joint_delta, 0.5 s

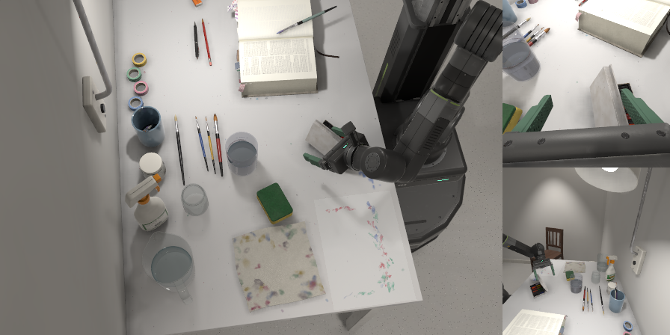R joints 42 12 119 -52 72 -51, 128 -341 91, -61 -46 -64, -60 80 0, 100. Torso joints 209. Camera 758 -598 1470, -39 4 -92, 13 99 -1

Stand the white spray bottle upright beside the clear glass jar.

R501499501500499499460
